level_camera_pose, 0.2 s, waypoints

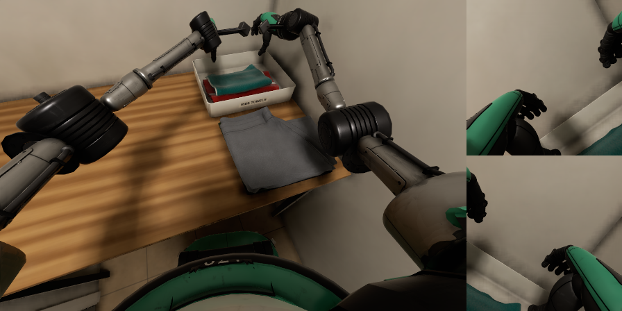R 101 288 690, -24 86 44, -28 -50 82, 66, tips 15 6 124, 21 87 125, 4 88 125, -13 88 121, -27 90 109. L -73 287 634, -3 86 50, 19 50 -85, 67, tips 15 -6 125, 21 -88 126, 4 -88 125, -12 -88 122, -28 -90 109. Base. Head -7 49. Camera 432, 2 86 52, 100 -2 0
R525572422476586544472450582066t500500500i500500500m500500500r500500500l500500500 L482572409497586550519550415067t500500500i500500500m500500500r500500500l500500500 B500500500 E500500

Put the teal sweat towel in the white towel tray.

R526569421477589540470455584072t500497500i500503500m500502500r500503500l500502499 L482568407498589546519545413072t500503500i500497500m500497500r500498500l500498499
